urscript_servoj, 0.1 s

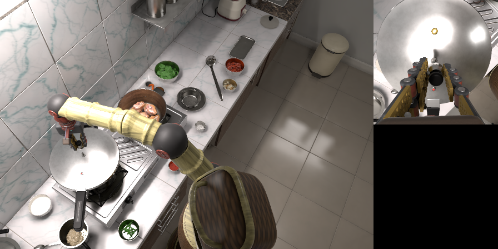R joints -5 20 11 72 0 77 60, 673 62 417, 0 0 -100, -81 -58 0, 26. Torso joints 257. Base. Camera 36 432 1618, 21 -48 -85, -88 -46 4
servoj([-0.0929, 0.3502, 0.1895, 1.2533, 0.0018, 1.3462, 1.0411])
rq_move(205)
set_torso([0.257])
set_base([0.000, 0.000, 0.0000])

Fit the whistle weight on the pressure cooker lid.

rq_move(225)
set_base([0.000, 0.000, 0.0003])
